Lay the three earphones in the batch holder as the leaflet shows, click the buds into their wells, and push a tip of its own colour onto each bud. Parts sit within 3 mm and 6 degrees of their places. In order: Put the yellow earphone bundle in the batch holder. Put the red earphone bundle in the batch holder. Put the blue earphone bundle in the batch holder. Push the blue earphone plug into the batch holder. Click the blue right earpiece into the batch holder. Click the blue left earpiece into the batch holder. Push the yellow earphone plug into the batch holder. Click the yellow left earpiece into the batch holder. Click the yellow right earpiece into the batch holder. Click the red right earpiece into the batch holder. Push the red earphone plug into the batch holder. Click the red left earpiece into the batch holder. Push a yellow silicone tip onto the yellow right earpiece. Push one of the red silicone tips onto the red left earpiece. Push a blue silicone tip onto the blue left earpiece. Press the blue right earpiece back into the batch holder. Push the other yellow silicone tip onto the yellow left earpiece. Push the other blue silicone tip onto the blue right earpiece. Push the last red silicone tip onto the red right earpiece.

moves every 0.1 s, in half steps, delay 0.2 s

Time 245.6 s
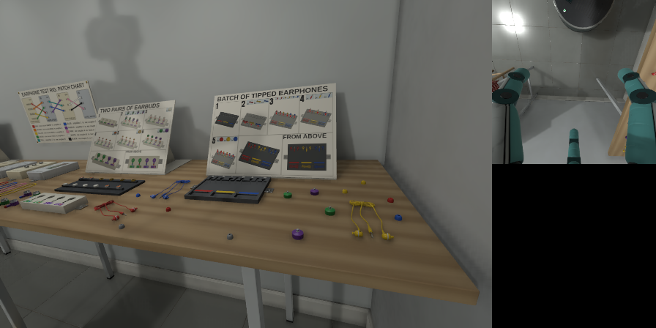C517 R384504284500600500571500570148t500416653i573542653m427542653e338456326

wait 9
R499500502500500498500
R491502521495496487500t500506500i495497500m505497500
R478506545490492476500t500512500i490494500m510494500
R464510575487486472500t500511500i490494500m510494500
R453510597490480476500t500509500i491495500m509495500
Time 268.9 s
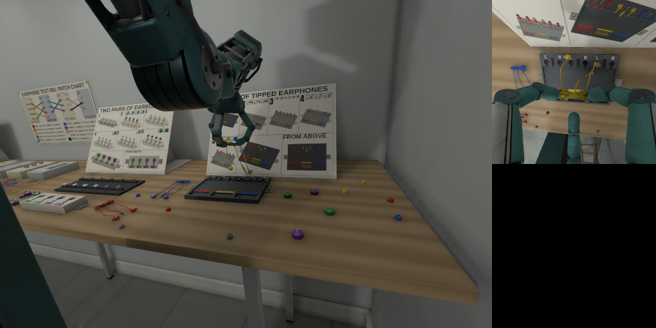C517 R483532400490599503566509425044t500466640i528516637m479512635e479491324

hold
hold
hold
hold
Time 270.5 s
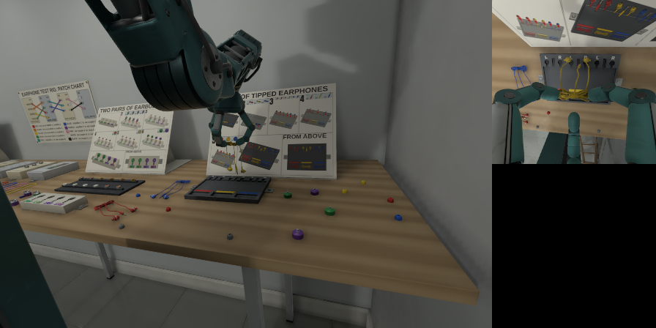C517 R483532400490599503566509426044t500466640i528516637m479512635e479491324

R495510505
R490518509
R492514508
hold
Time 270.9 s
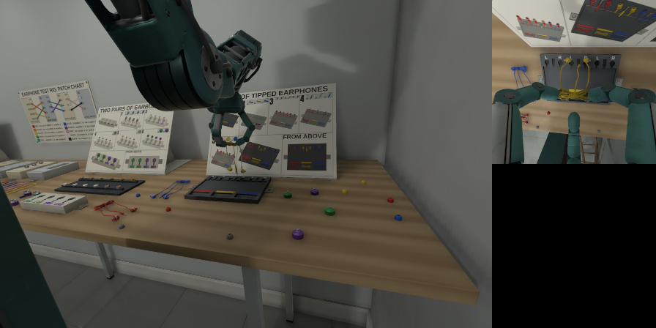C517 R482532400490599503566509426044t500466640i528516637m479512635e479491324

R500506500
R502514500
R500520498
R500520498
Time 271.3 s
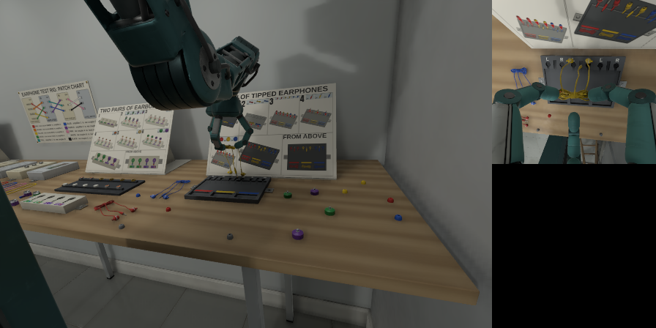C517 R481535401490599503566509426044t500466640i528516637m479512635e479490325

R499518494
R498516490
R497516482
R498516476
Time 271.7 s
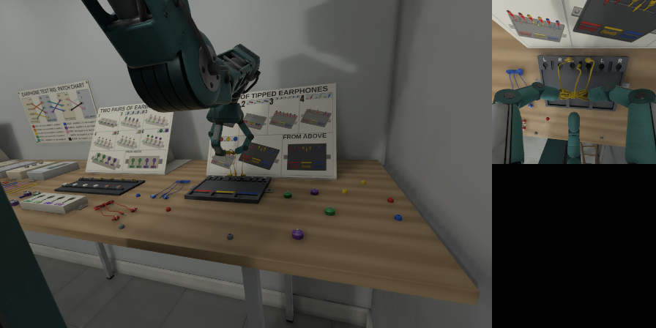C517 R481539401490599503566509426044t500466640i528516637m479512635e478491324

R495520464
R491524457
R489530457
R490532461
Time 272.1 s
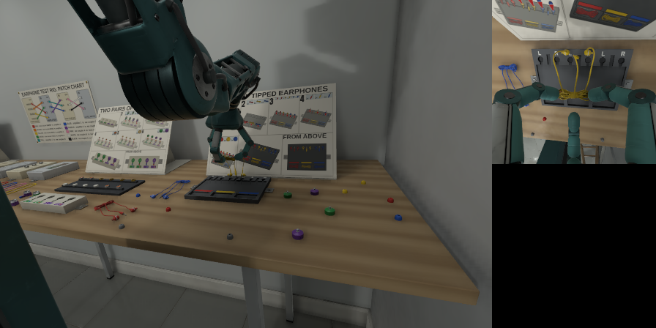C517 R481542396490599503566509426044t500466640i528516637m479512635e477494319

R489534466
R489536466
R490536468
R492536469
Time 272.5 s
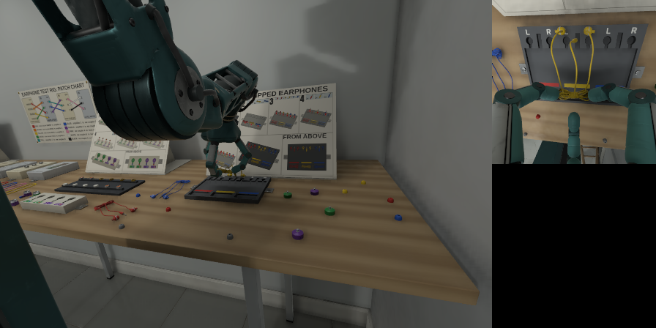C517 R478550387490599503566509426044t500466640i528516637m479512635e474499309

R494532475
R495528479
R497520488
R499516494
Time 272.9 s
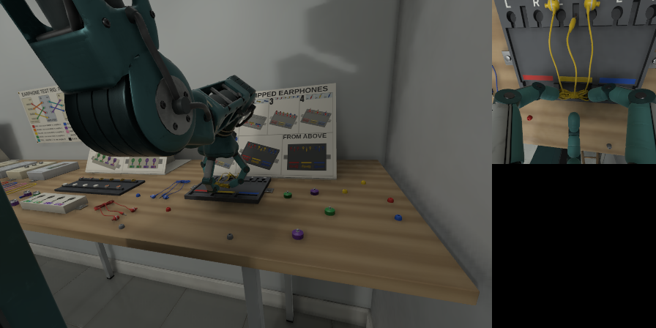C517 R476556381490599503566509426044t500466640i528516637m479512635e472501304

R500510500
R500506502
hold
hold
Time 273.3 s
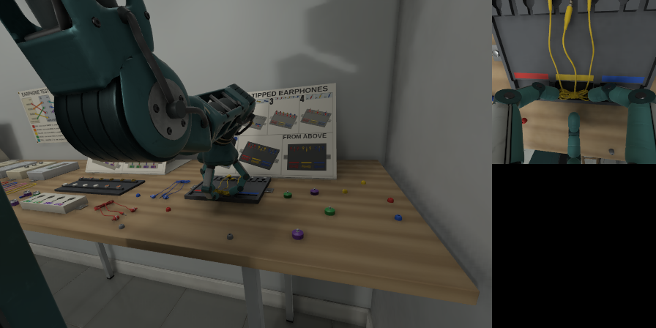C517 R476560380490599503566509426044t500466640i528516637m479512635e472501302

hold
hold
hold
Rt500502499i498498499
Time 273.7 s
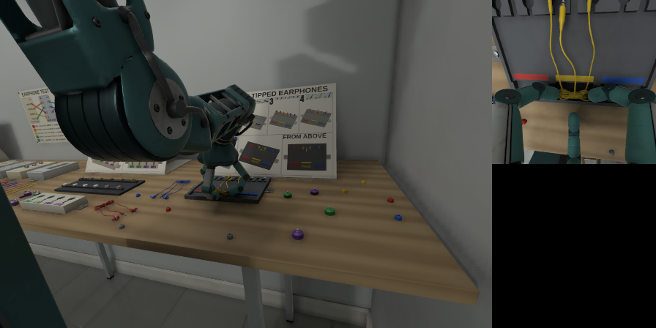C517 R476560380490599503566509426043t500466640i528516637m479512635e472501303

R500498500t500499500i499500500
R500496500t500499501i501500501m499501500
R500494500t500499502i502501503m498501500
R500492500t500498503i502501504m497502500
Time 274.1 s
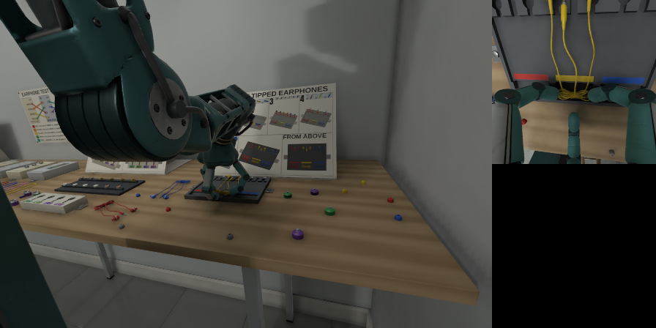C517 R476560380490599503566509426044t500465640i528516637m479512635e472501303

R500490500t500497505i503501505m497502500
Ri503502505m491505509
R500496500t500500501i502501502
Rt500501499m493504507
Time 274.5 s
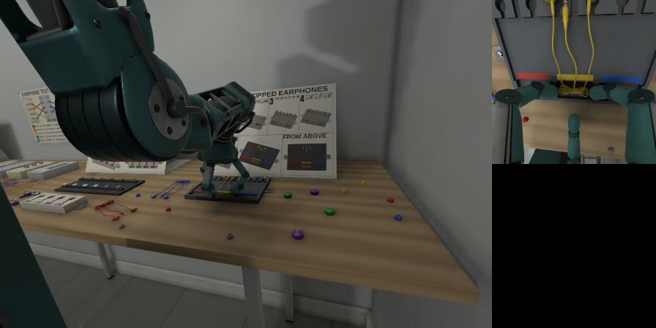C517 R476558380490599503566509426050t500463643i531518642m476514635e472501303

Rt500501498
R496496501502498500500t500499500i501501501m498501502
R480474501504484499500t500498502i502501503m497502503
R459454502507466496500t500498503i502501503
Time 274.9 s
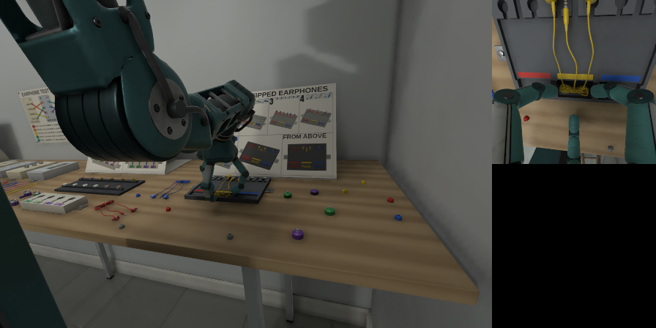C517 R476558380490599503566509426058t500463644i532519644m468518644e472501303

R441450505514442492500m499501502
R431460505522424490500
R431468505526416487500t500499500
R437472504529416484500t500499500
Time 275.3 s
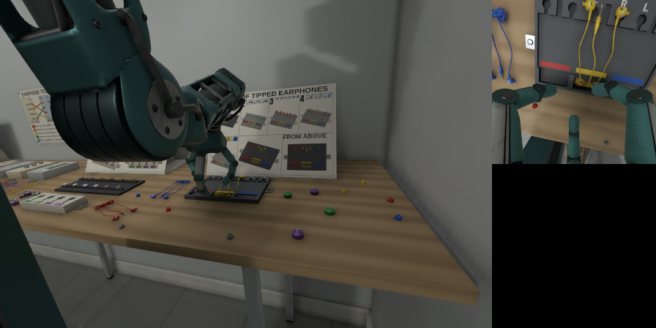C517 R469550381492599507582510444063t500461647i535520647m465520647e470501303

R443474502530418482500
R446476499532420479500
R449478501533422477500
R451478502535422475500
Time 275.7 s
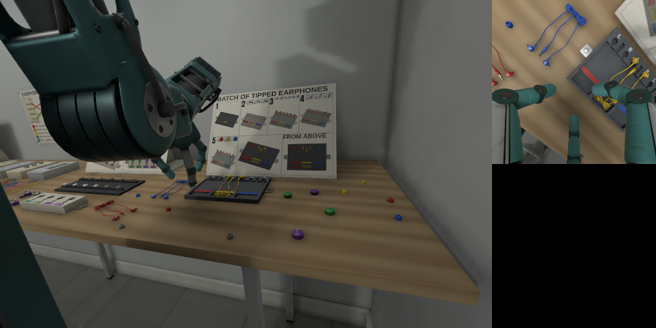C517 R455544382495597524600505503064t500460647i535520647m465520647e467501304

R453478502536422472500
R455480501538424470500
R455480501539426467500
R453480502539426465500
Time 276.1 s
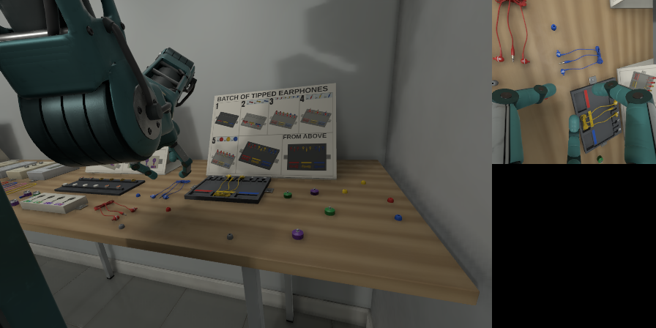C517 R445539383493589545582479554064t500460647i535520647m465520647e464501303

R451480502536426464500
R452478504536426462500
R452478504533428459500
R452478504530428457500
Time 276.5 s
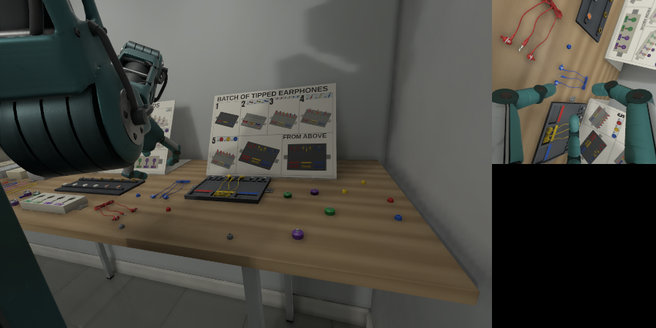C517 R435535384485577562536446576064t500460647i535520647m465520647e461502300

R450476505527428454500
R448474505525428452500
R446474506521428451500
R446476506518430450500
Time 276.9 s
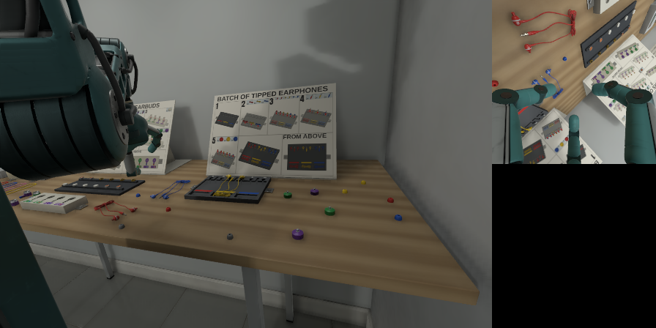C517 R423529385472569567469427562064t500460647i535520647m465520647e456501301

R444474506513430447500
R442472507509430446500
R442472507501432446500
R442472507494434446500
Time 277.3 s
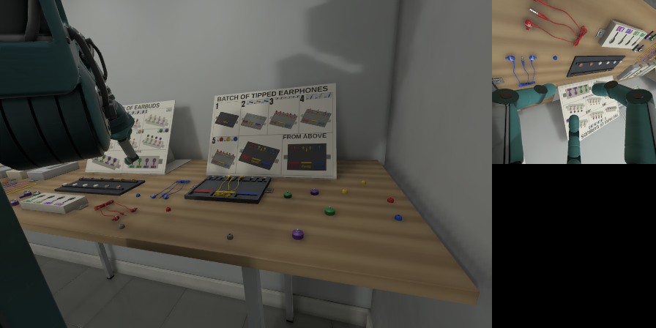C517 R413524386465572560426440530064t500460647i535520647m465520647e450500305

R456478505491450459500
R478488502
hold
R502500500500500500500
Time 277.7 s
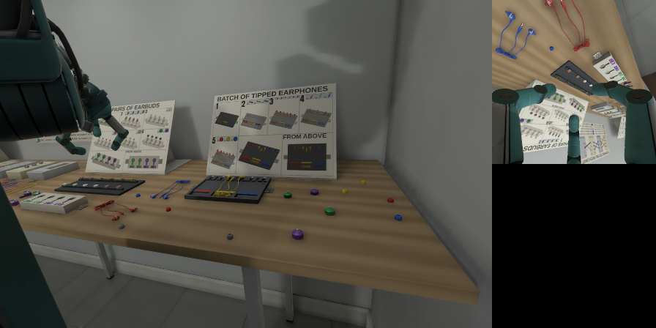C517 R402519387470585543405471492064t500460647i535520647m465520647e439493314

hold
hold
R500500502
R504500501 B500500502
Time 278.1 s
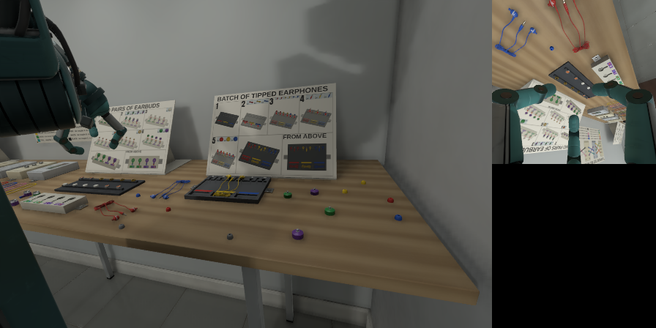C517 R401519387471586541404473490064t500460647i535520647m465520647e438493314

R506500500500502500500 B500500505
R509500502 B499500508
R511500503500502500500 B499500512
R514500505500502500500 B498500515
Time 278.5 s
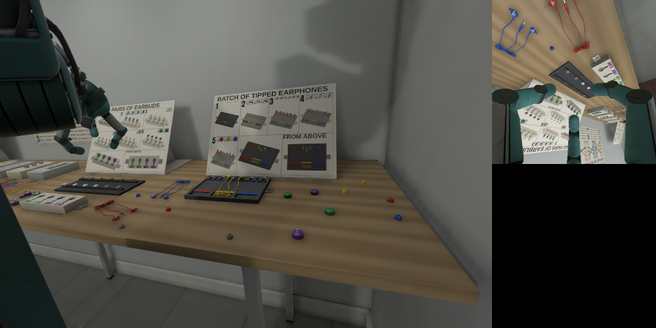C517 R401519387471586541404473490064t500460647i535520647m465520647e438493314

R516500504500504500500 B498500518
R520500507500506500500 B498500519
R527500510500506500500 B498500521
R532500510500508500500 B498500522
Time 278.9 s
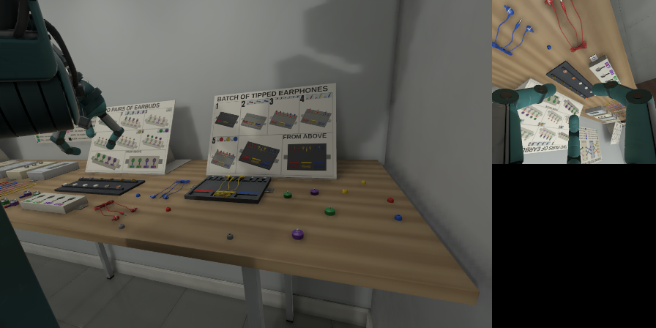C517 R399519386470586541405473488064t500460647i535520647m465520647e437493314

R534500510500508500500 B498500523
R534500512500508500500 B498500523
R535500514500508500500 B497500523
R535500514500508500500 B497500523
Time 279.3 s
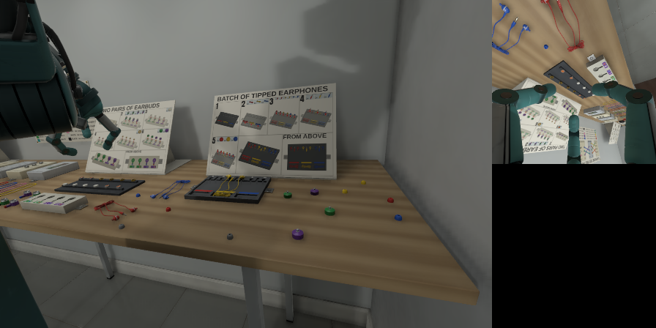C517 R398519385469586540405473487064t500460647i535520647m465520647e436494314

R535500514500508500500 B498500521
R535500514500508500500 B499500519
R534500512500508500500 B499500516
R532500510500508500500 B498500513
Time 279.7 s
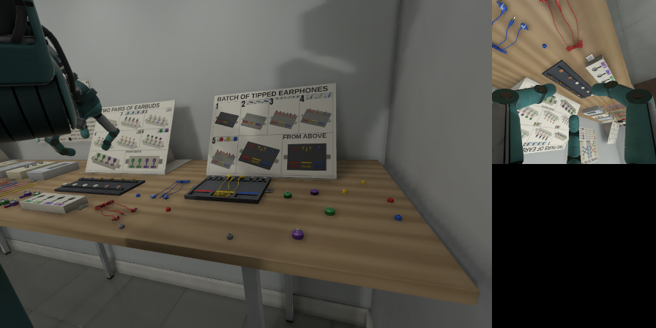C517 R397519385469586540405472486064t500460647i535520647m465520647e436494314

R525500510502508500500 B499500510
R519500510 B499500507
R516500506500504500500 B500500504
R514500505
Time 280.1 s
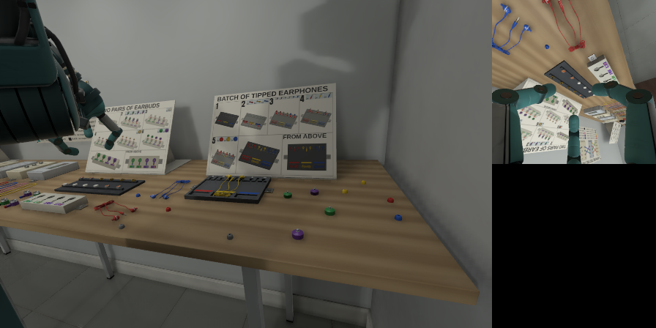C517 R399519386469586541405472487064t500460647i535520647m465520647e436495315

R511500503500504500500
R507500502
R504500501
hold
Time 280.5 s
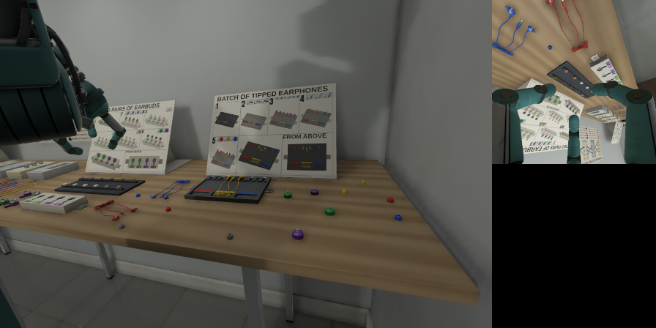C517 R401519387470586541405472489064t500460647i535520647m465520647e437495315

hold
hold
R500504500
R500516500e500516500
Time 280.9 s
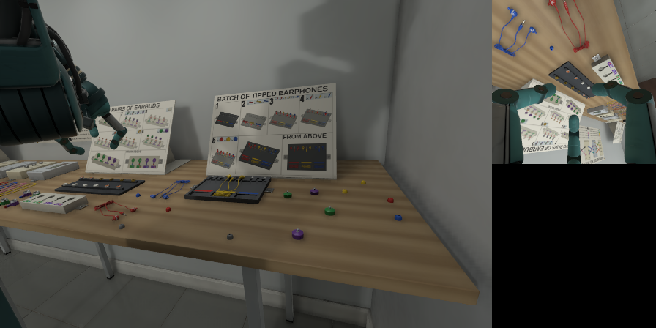C517 R401519387471586542404472489064t500460647i535520647m465520647e437495315

R500532500e500534500
R500544500e500544500
R500552500e503546497
R500554500e503546497
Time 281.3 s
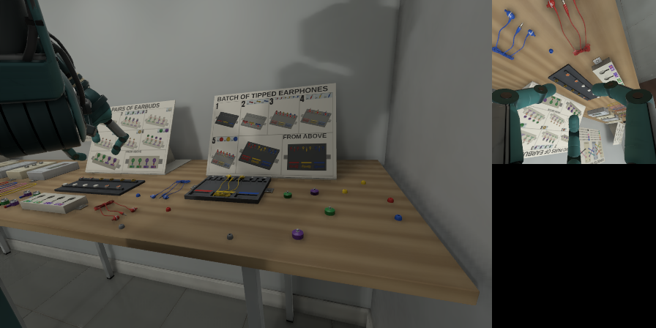C517 R401524387471586542404472489064t500460647i535520647m465520647e437499315

R502546500e502544500
R500542500e500542500
R500540500e500542500
R500542498e500542500
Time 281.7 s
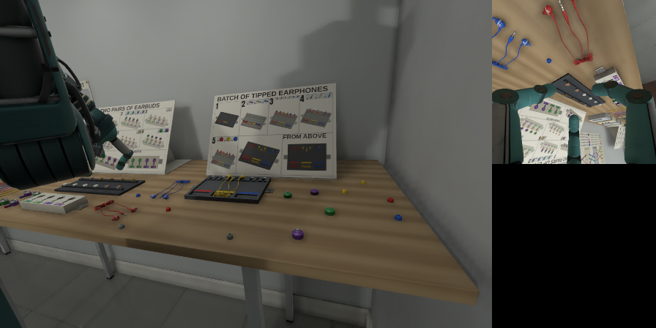C517 R402535387470586542404472489064t500460647i535520647m465520647e438508314

R500540500e500542500
R500540500e498542500
R500532500e497540505
R500516500e497528505
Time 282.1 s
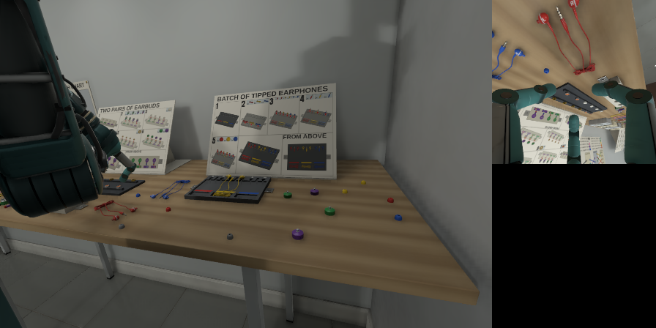C517 R401543387470586542404472489064t500460647i535520647m465520647e438517314

hold
hold
hold
hold
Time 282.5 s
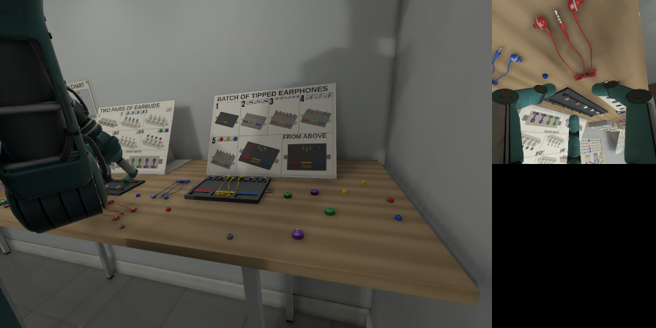C517 R401546387470586542404472489064t500460647i535520647m465520647e437523315

R486506502493488487500
R470512504485476473500
R460514506478468462500
R463514508473466459500
R469510506472468464500
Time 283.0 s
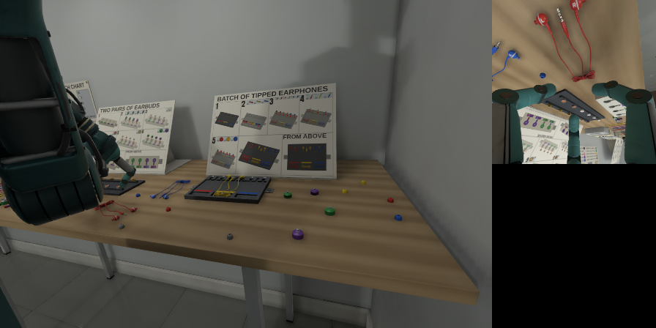C517 R399548387475590535404480483064t500460647i535520647m465520647e434520318

R474508505474474472500
R480508503480480480500
R484506502486486487500
R490504501
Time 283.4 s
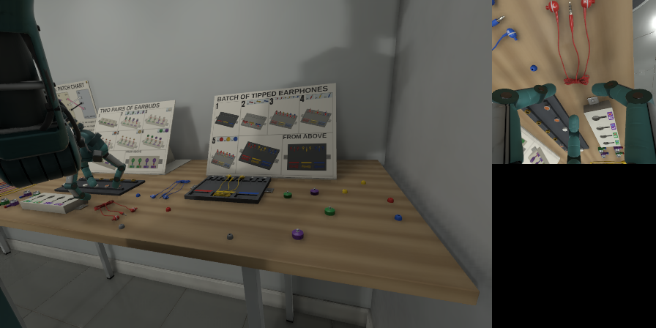C517 R392550388494599513407499463064t500460647i535520647m465520647e422510327

R496500501498498499500
R500500500
hold
hold
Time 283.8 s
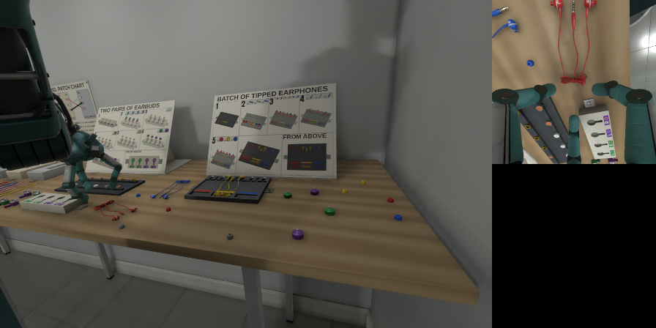C517 R390551388500600506410503457064t500460647i535520647m465520647e419505330

R500524502
R501548504
R502550501
R500534502
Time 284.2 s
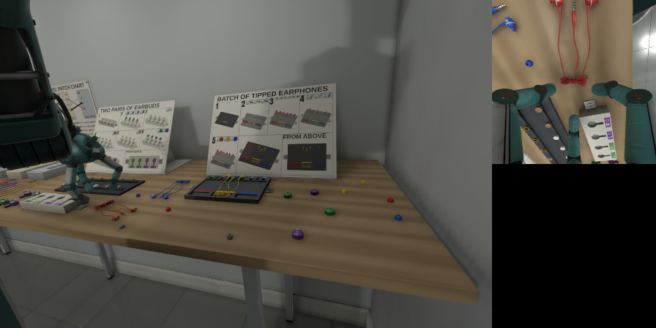C517 R390556389500600506410502457064t500460647i535520647m465520647e419506330

R500518500
R500506500
hold
hold
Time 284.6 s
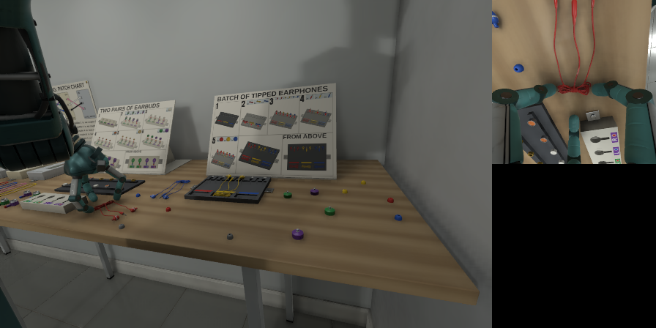C517 R390560389500600506410502457063t500460647i534520647m465520647e419506329

R500504500
R500506500i501500501
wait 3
R500510500502500500500t500504495i496498493m504498493
R500514500t500505493
R500516500i495497493m504498493
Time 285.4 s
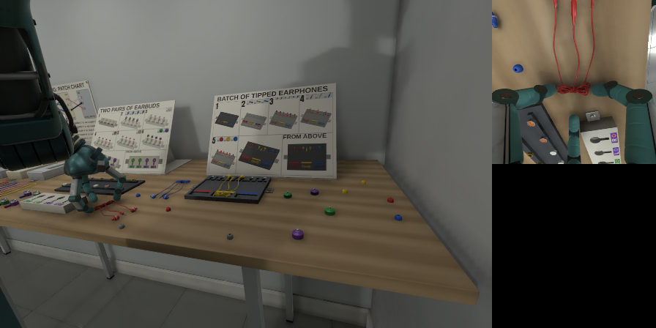C517 R390561389500600505410502457061t500461646i534520645m466519646e419506329

R500510500t500502498i499500500m504498495
R500508500t500498505i498499500m501500500
R500510500t500501504i495497499m503498500
Rt500503503i493496498m504498500
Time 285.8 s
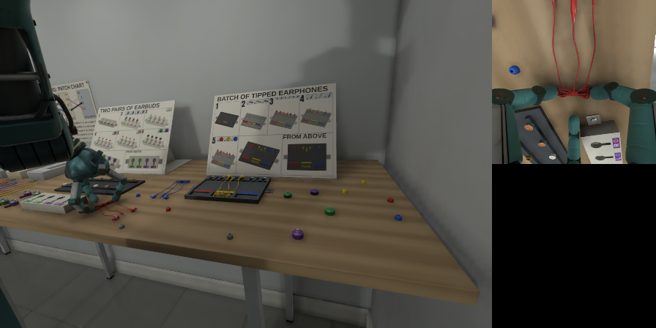C517 R390563389500600506410503457054t500463641i531518639m471517638e419506329

hold
Rt500505498i493496495m504498496
Rm502499497
hold
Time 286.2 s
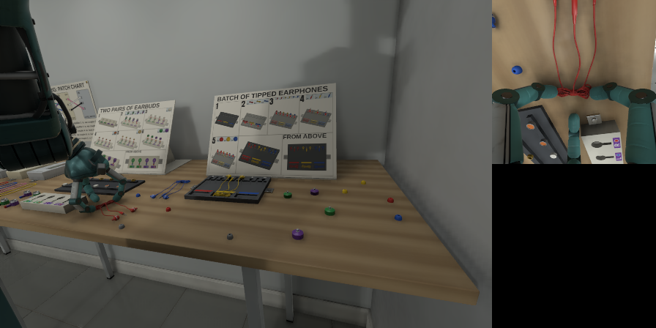C517 R391562389501600507410504457051t500463643i530517640m475515638e419506329

hold
R507478494506498509500
R517448487515498517500
R527424483522500523500
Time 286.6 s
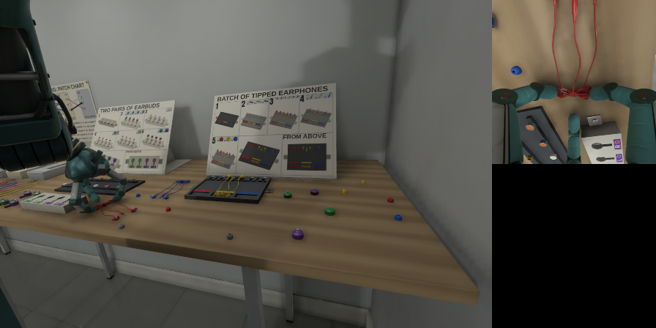C517 R391562389501600507410504457050t500463642i530517638m476514636e419506329

R532416479527500526500
R529418478525500525500i494496497
R526428481520500520500
R516454490511500512500
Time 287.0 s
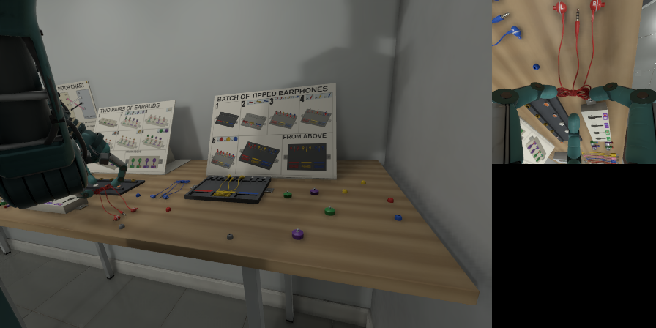C517 R396547386485596524410496457050t500463643i530517638m476514636e428516320

Rt500506498i495496498
R500496500
hold
hold
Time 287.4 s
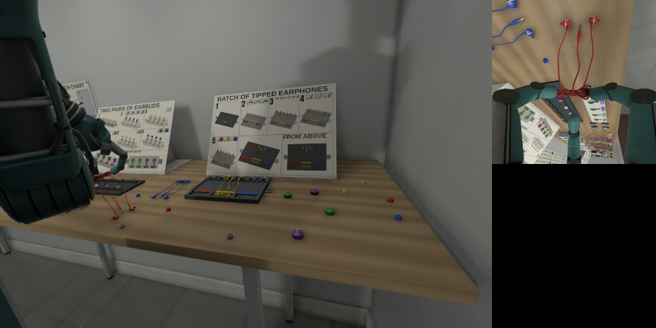C517 R398539384478592531410493456050t500463643i530517638m476514636e432520317

hold
hold
hold
R511476501515508517500
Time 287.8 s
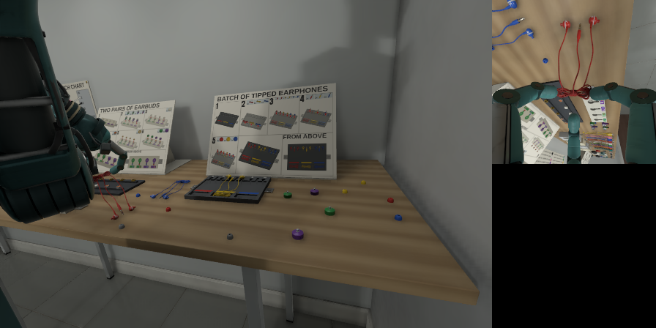C517 R398539384478593531410493456050t500463643i530518638m476514636e432520317

R522454505527516534500
R539460507526532545500
R548482508517544551500t500504496i494496497m502499499
R550498510510550555500t500503496
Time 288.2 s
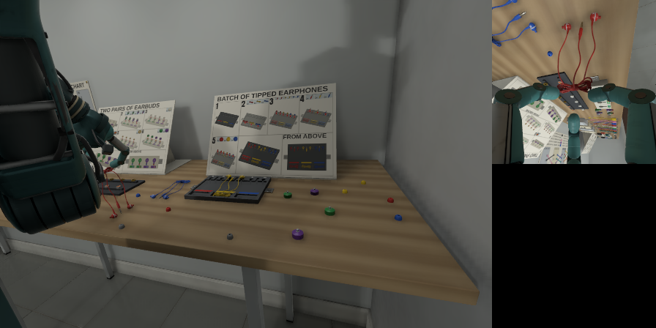C517 R400533385467584544409484462044t500468641i526515637m476514636e435522314

R546502511506552556500t500500497i501501501m498501501
R542502512502552555500t500500498m497502501
R542502512498552556500
R535502509495542547500
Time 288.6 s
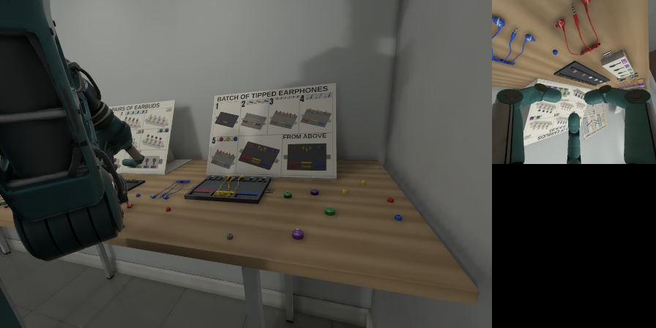C517 R410531388457564563414450493040t500470637i523514636m476514636e446527307

R520500505496522524500i501501500
hold
R498500500500500500500
hold
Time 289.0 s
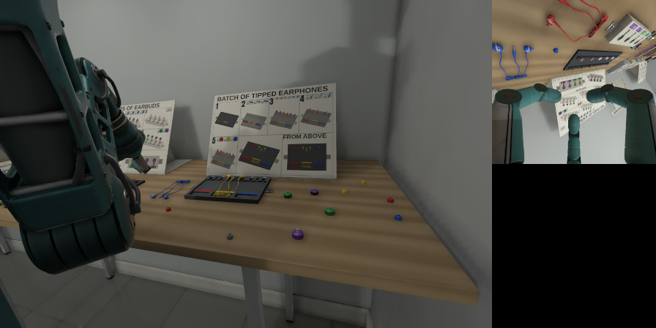C517 R416531389458555572431429513043t500470636i526515637m474515636e451529304

hold
hold
hold
hold
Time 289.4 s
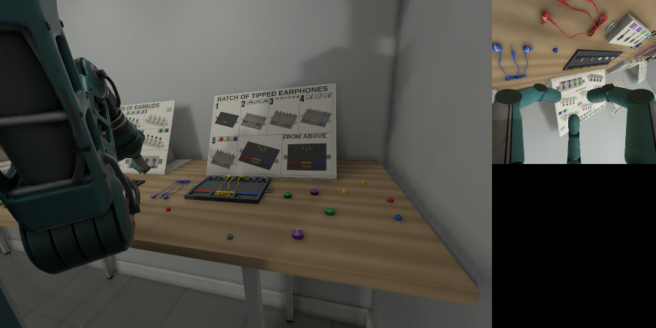C517 R416531389458555572431429513043t500470636i526515637m474515636e451529304

hold
hold
hold
hold
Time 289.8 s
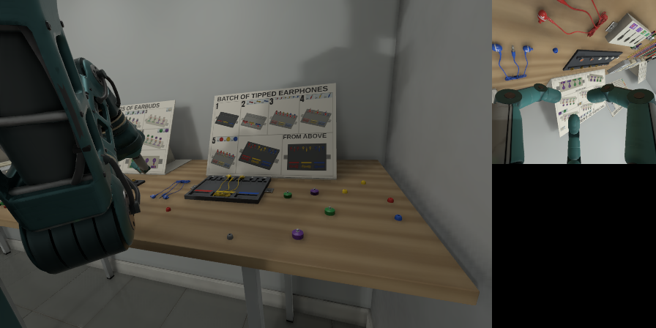C517 R416531389458555572431429513043t500470636i526515637m474515636e451529304

hold
hold
hold
hold
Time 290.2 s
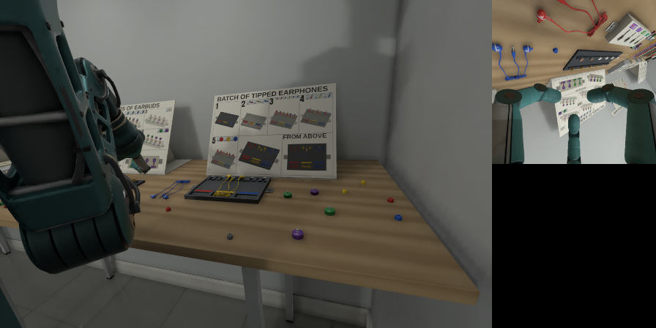C517 R416531389458555572431429513043t500470636i526515637m474515636e451529304

hold
hold
hold
hold
